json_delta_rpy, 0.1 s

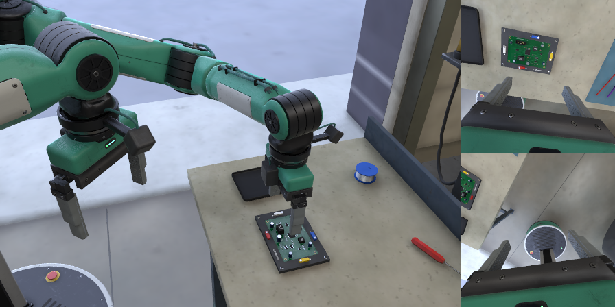R 578 -2 1124, 0 0 -100, 0 -100 0, 110. L 735 258 960, 0 1 -100, 71 -71 -1, 96. Camera 936 -293 1532, -40 69 -61, 87 49 -1

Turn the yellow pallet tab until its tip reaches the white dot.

{"left": {"position": {"x": -8.8, "y": 0.0, "z": 4.9}, "grip": 1.00}}
